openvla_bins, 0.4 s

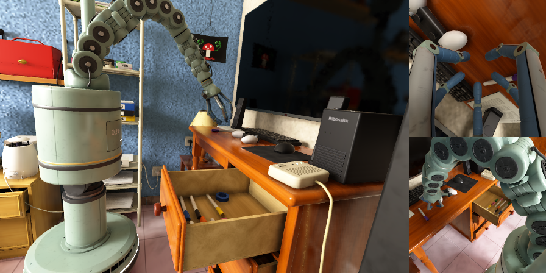R 104 -87 1039, 44 87 20, -14 -15 98, 48, tips 0 -30 191, 29 -9 192, 18 24 191, -18 24 192, -28 -9 191. Camera 383, 8 -98 -20

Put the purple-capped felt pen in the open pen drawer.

135 126 172 121 79 125 67 128 128 128 128 128 128 128 128 128 128 128 128 128 128 128
